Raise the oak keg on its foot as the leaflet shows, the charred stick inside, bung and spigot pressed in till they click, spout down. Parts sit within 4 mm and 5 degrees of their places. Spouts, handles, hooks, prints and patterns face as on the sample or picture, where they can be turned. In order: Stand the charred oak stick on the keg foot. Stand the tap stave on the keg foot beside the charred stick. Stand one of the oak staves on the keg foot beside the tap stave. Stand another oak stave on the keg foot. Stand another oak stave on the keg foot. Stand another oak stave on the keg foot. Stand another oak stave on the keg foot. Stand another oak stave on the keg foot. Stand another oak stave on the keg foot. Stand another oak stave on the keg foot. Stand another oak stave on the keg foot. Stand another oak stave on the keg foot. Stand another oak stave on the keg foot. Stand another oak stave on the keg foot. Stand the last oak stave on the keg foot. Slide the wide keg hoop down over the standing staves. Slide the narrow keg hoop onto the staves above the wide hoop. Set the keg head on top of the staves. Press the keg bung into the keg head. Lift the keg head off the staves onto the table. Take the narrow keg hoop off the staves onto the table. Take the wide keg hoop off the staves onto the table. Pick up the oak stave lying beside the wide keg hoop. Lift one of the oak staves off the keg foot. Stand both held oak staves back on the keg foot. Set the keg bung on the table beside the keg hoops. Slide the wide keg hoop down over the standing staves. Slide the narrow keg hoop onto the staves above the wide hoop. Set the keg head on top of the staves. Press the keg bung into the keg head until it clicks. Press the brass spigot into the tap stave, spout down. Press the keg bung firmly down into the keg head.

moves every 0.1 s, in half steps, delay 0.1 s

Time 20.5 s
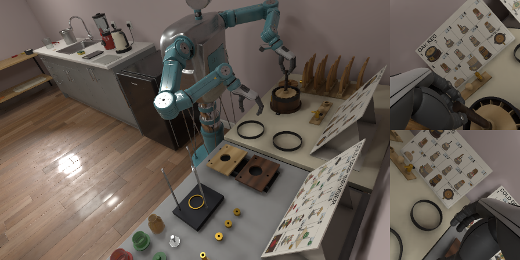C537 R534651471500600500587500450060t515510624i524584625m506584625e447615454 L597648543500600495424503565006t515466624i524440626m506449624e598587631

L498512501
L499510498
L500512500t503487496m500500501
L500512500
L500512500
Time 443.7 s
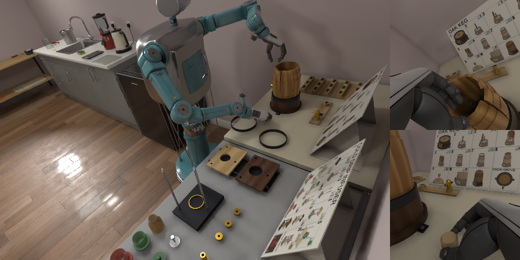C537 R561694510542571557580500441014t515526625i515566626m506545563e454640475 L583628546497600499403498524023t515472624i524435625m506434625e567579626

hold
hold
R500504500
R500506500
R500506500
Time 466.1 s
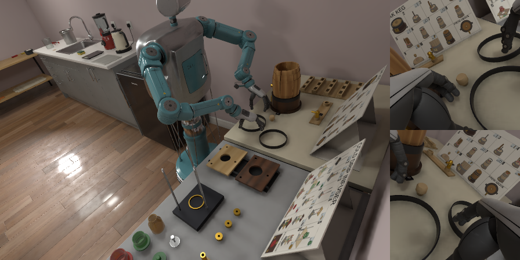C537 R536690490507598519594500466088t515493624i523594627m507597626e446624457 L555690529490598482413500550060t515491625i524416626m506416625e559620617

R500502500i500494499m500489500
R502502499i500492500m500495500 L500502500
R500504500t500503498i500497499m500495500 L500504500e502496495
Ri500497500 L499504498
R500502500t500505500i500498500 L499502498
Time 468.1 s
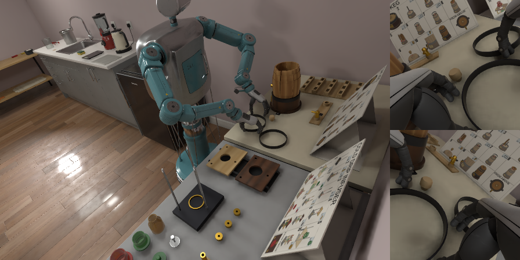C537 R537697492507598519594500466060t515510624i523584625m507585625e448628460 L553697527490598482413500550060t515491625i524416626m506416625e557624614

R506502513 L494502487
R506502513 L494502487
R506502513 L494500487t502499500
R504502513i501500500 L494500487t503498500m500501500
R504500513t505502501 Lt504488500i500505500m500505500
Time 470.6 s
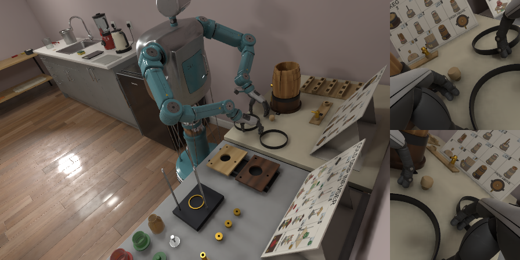C537 R537698491507598519594500466066t515507624i524586625m507589625e447628460 L554698528490598482413500550065t515493624i524414625m507413625e557623614

Rt500501500m500499500
R495500498 L500498504
R488498499500502500500m500498500 L497498508502502499500
R477496503500504500500m500498500e483496493 L490496512502504499500
R470496508500506500500 L482498513500506500500
R466500512500508500500 L478500513498508501500
R468504516500508500500 L478502509500508500500
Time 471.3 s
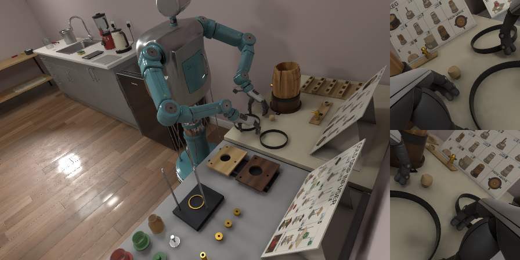C537 R532697492508598519593500463064t515507624i524586625m507587625e442628459 L551697530489598482415500553064t515493624i524414625m507414625e557623617

R478502515 L480502501
R492502515500502500500 L486504494501502502500
R501504515 L488504490
R507502514 L491502487
R509502513 L494500487
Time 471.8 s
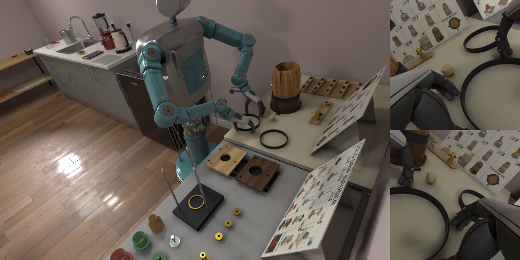C537 R528698496509598519592499460064t515507624i524586625m507586625e441631460 L547698530488598483417500556064t515493624i524414625m507414625e556624615

R506502513 L494500487
R506500513 L494500487
R506500513m499500500 L492500488
R507502514t504501501 L492500488t504498500
R505502515 L492500488t506497501
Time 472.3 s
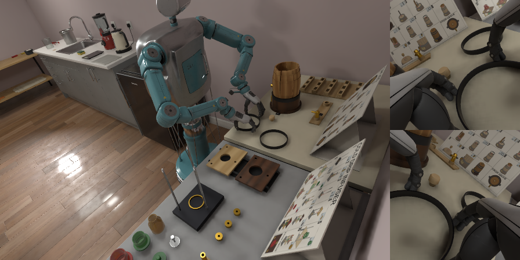C537 R530698498508598518591500459066t511506624i523587625m506586625e443632462 L546698528489598484417500555066t511495624i523413625m507414625e556625613

Rt507503501 L492500488t507496501i502501500e501498488
Rm500499500 Lt509496501
Rt507517500i501492500m500493499 Lt508496501m500501500
Rt507531498i500485500m500486498 Lt507489501i501505501m500504500
R504500512t508540494i500480499m500483497 Lt506482500i500509500m500508499
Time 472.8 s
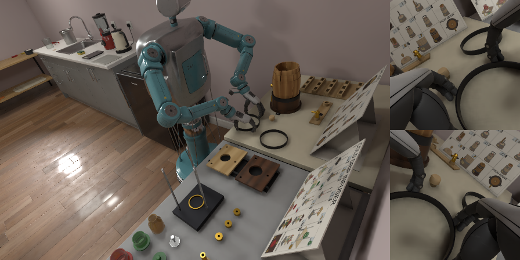C537 R530698498508598518591500460064t509506624i523588625m506583625e443632462 L546698527489598484417499555067t509495624i523413625m507414625e556624613

R504500513t508529496i500484499m500491498 L491500491t506478499i500511500m500509499
Ri500482498m500492499 L490500489t507480499
R504496518t509505500m500495501 L492498488t510486500
R504492518t508499501i501491499m500497501 L492494488t511490500m500502500
R506488517t508496502i501495500m500500502 L494488487t512493501
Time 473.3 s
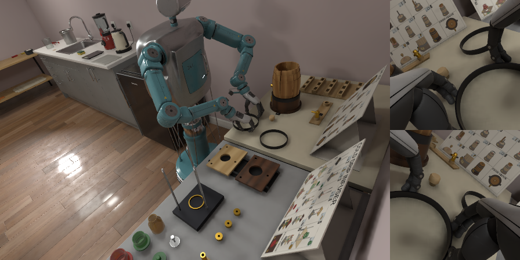C537 R530698498508598517591500459023t507532621i522573625m506567623e443632462 L545698527488598484417499555052t503487623i523418626m507423624e556625612

R508484516t508495502i501497500m501502501 L496482487t512494501i501505500m500500501
R507476514t508495502i501499500m501502501 L497474486t512495501i501503500m500498501
R506468513t509496501m500502500e509484491 L496464484t512495501
R509458509t509497501i501500500 L500456482t513496501i501501500m500498500
R512454507m500502500 L505452482
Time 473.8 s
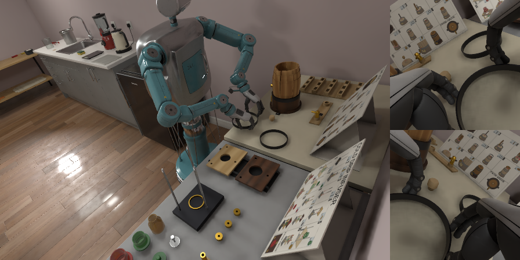C537 R531692498508598517591499459032t506523623i523571625m506569624e444629460 L546693526488598484417499556054t502490623i523420626m507422625e558622612

R513456505t510499501i501501500 L506454481
R513462505 L506460481t513495502e510478488
R512472505t510499501 L503470483
R509482509 L500480487
R505492511
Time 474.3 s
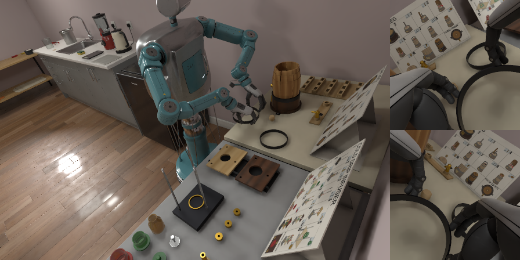C537 R533684496508598518592499460036t505521623i523573625m506570624e445625458 L548684524488598484417499556056t502491623i524420626m507421625e560617612

Lt513495501
Lt513500501i500495499m500493500
hold
R504498512 Li500495500
R506500508 L499500489t516499502i500497500m500497500
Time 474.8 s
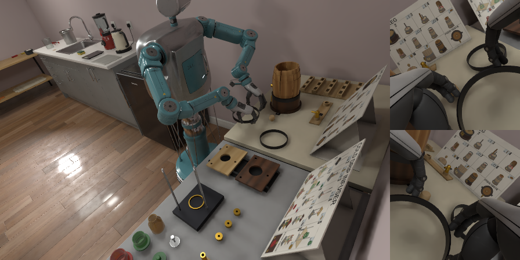C537 R533683496508598518592500460037t505520623i524573625m506570624e445625458 L548683524488598484417499556064t502494622i524416625m507416625e560617612

R507506505 L501504488t518497502
Rt510495502i500504501m500504501 L499504489t521496502
R505502511t511493502i500510501m500512501 Lt522495502
Rt513494502i500506501m500509501 Lt523493501
Rt517491501i500509499m500511500 Lt523492501
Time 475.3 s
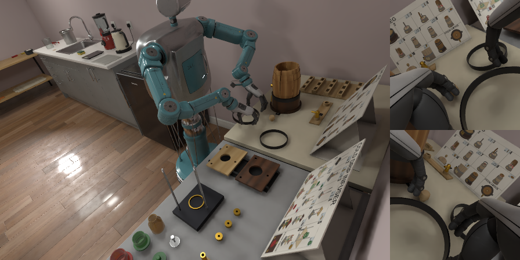C537 R534684495508598518592500460049t503514623i524579626m507577625e446625458 L549685523488598484417499556068t507496623i524414625m507414625e560617611

R500500500500500500500t520491501i500506499m500507500 L500500500500500500500t523492500
Rt523493501 Lt523491500
Rt524497501i500503500 Lt520492500
Rt523501500
Rt523503500 Lt517495500
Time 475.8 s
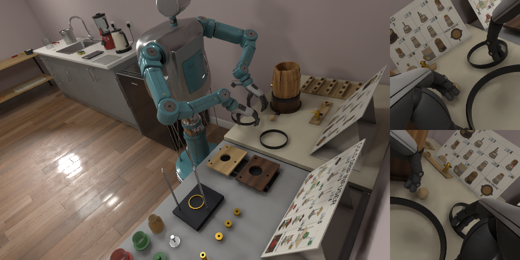C537 R533685493507598516592500461069t509502623i524586625m507586625e445625457 L550685525489598485418499557062t516491624i524414625m507414625e560617612

Rt523505500 L492496488
R514504520505504497500t523506500 L491502478495496503500
R524514526509506496500t523507500 L491510464493494504500t517497499
R528526524t524508500 L494524461493494504500
R526534516t527509500 L497532463t524497499
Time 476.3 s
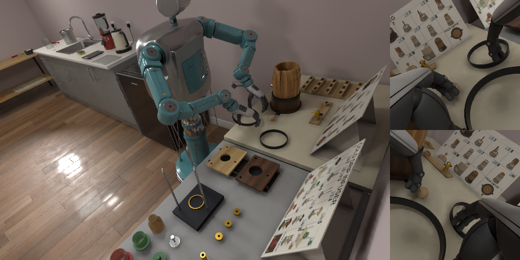C537 R535687493508598518592500460069t508502623i524586625m507586625e446627459 L551688523489598484417500556063t507492624i524414625m507414625e559619610

R522536513t529510500 L496534469t528495500
R521532514t531511499 L496530473t531494499
R515522517t531512499 L491522478t532493499
R512512519t531512499 L490510480495496503500t533493499
R509504518t531512499 L490502485t533492499e496502488
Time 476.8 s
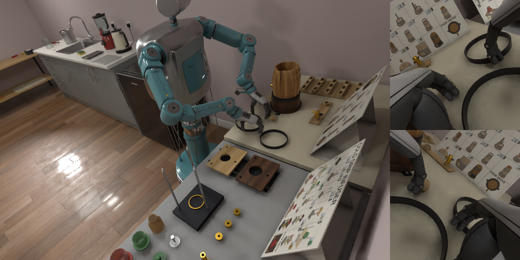C537 R537696491508598518592500461066t509506623i524586625m507586625e447629461 L554696520489598484417500556065t508494623i524414625m507414625e556623609

R506498517t531511499 L490498489t532492499
R504496513t531510498 L491494491t532492498
R504494512t530508498 L492492493t530492498
R504494512 L493492495t528492498
R503494510t525505498 L494492496
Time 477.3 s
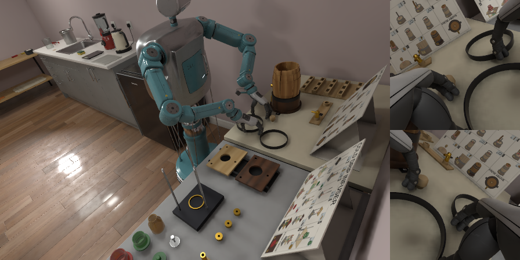C537 R536697489508598518592500460060t517512624i524586625m507586625e446629460 L555697522489598483417500556064t516493624i524414625m507414625e557622611

R502494508t523504498 L496492496t523492498
R502492508t520502499 L496490496t520493499
R503494510t517501499 L495492494t517494499
Rt515500499 Lt515496499
Rt514499499 Lt514497499
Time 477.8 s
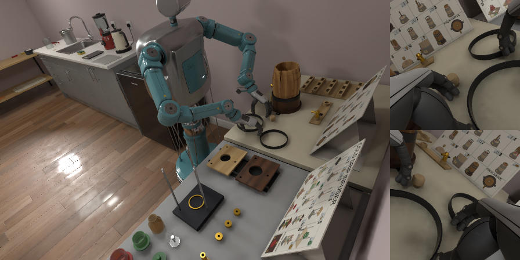C537 R536696487509598519592500460060t523511625i524586625m507586625e444628459 L556696524488598483417500556061t523489625i524414625m507414625e558622612

Rt512499499 Lt512498499
Rt511499499 Lt511499499
Rt509499499 Lt509499499
Rt508500499 Lt507499499
Rt506500499 Lt507499499
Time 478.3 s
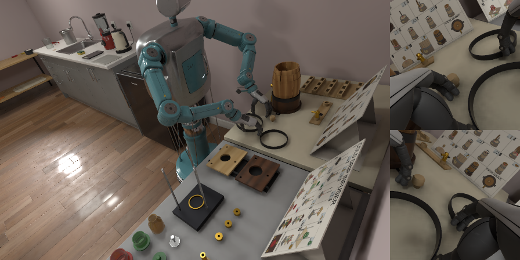C537 R536696488509598519591499460064t522507625i524586625m507586625e444628460 L556696524488598483417500556062t521491625i524414625m507414625e558622612

Rt505501500 L494496492t506499500
Rt504501500 Lt506500500
R504502509t504501500 L495500494t505500500
R504506507t503501500 L496504496t505500500
R503506505t503501500 L498506496t504500500
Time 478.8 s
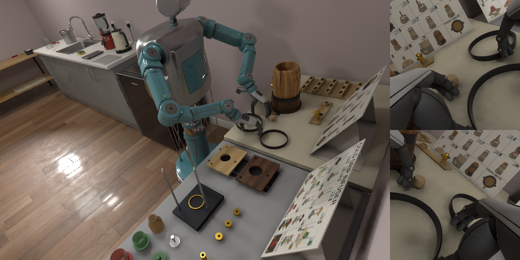C537 R536696488509598519591499459064t519507624i524586625m507586625e445629460 L555696523488598482417500555063t519492624i524414625m507414625e557622612

R500504504t503501500 L498506496t504500500
R497504499t503501500m500501500 L500502500t503500500
R497502495t502501500 L503500505t502500500
R495502489 L504500509
R492502488t500501500e496490493 L506500513t500500501
